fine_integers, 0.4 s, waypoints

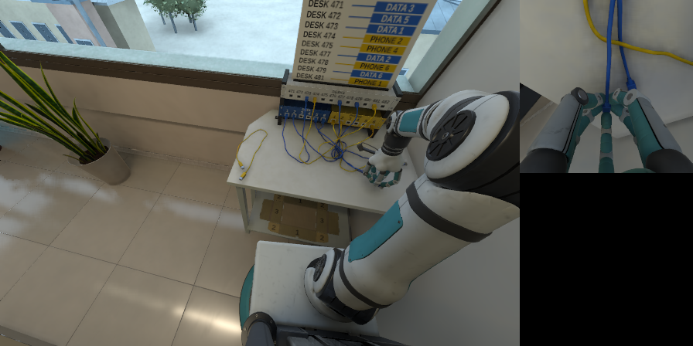R 435 -235 39, -15 -16 -98, -14 -97 18, 18, tips 0 -13 145, 13 -3 145, 8 10 146, -14 19 144, -12 -4 147. Base. Camera 14 193 616, 58 5 -81, 9 -100 0
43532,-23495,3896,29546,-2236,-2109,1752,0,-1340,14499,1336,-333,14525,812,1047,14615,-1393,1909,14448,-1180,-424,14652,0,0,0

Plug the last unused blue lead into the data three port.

43524,-23489,4917,29546,-2238,-2105,258,0,-522,14067,-86,58,13707,-101,-189,13701,-690,995,13930,448,170,13630,17,-4,-1
